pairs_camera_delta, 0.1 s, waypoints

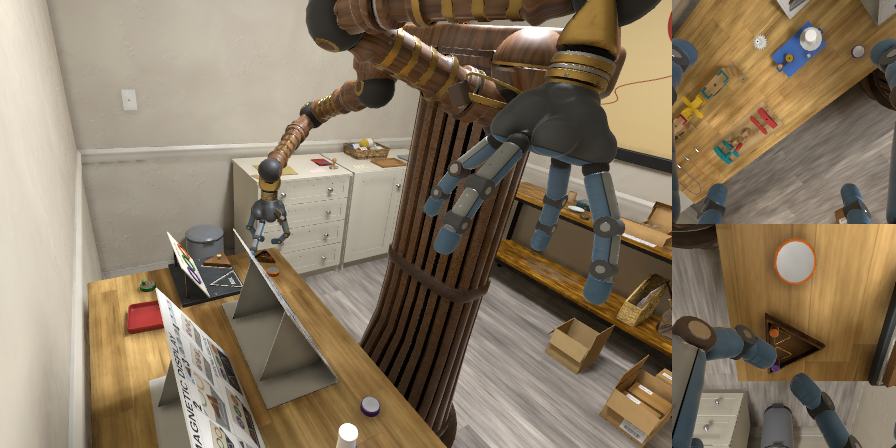R -258 69 1399, -11 90 42, -97 -19 16, 26, tips 0 -23 163, 146 0 157, 0 22 163, -146 0 157. L 201 19 451, -28 91 31, -56 -41 72, 195, tips 0 110 179, 110 0 179, 0 -110 179, -110 0 179. Base. Camera 772, 10 -90 -43

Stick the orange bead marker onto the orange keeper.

R: position x=+9 y=+25 z=+16 rotation rx=+0.0 ry=+0.3 rz=-0.4 grip=-1 thumb thumb_x=+0 thumb_y=+0 thumb_z=+0 index index_x=+0 index_y=+0 index_z=+0 middle middle_x=+0 middle_y=+0 middle_z=+0 ring ring_x=+1 ring_y=+0 ring_z=+1 | L: position x=+0 y=+0 z=+0 rotation rx=+0.0 ry=+0.0 rz=+0.1 | base forward=+0 left=+0 turn_left=+0.0
